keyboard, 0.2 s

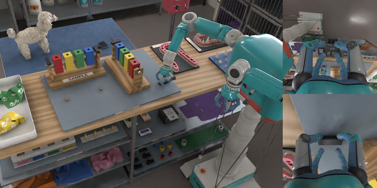R 216 1219 1428, -6 99 12, -96 -9 27, 52, tips 0 -32 123, 33 0 123, 0 33 123, -33 0 123. L 429 902 893, 0 100 1, -25 1 -97, 36, tips 0 24 123, 25 0 123, 0 -25 123, -25 0 124. Base. Camera 1256, 4 69 73, 100 -6 0

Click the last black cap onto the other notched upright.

R> f9 s1 x1
